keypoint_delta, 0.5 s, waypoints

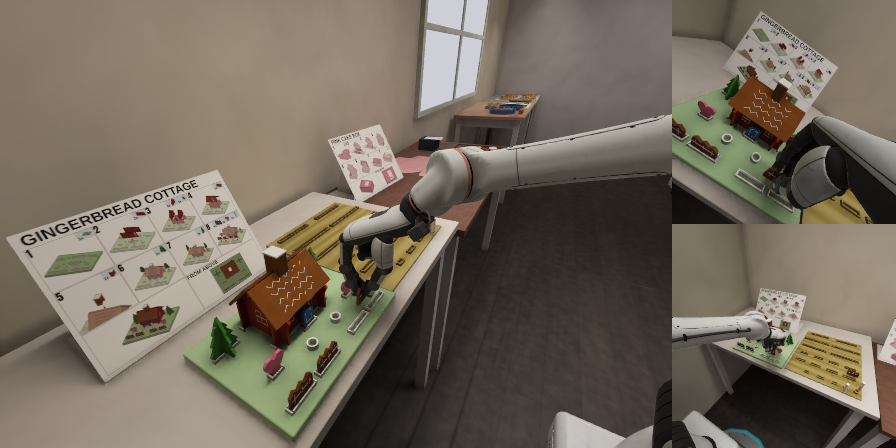R 38 406 503, -8 100 -2, -84 -5 54, 2, tips 21 55 176, 34 77 178, 9 78 177, -14 61 79, -31 60 72. Base. Camera 482, -2 46 89, 100 5 0

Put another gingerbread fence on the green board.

R487509463494499500502500496t501510497i499496499m499496498r500500500l501500500 B500500500
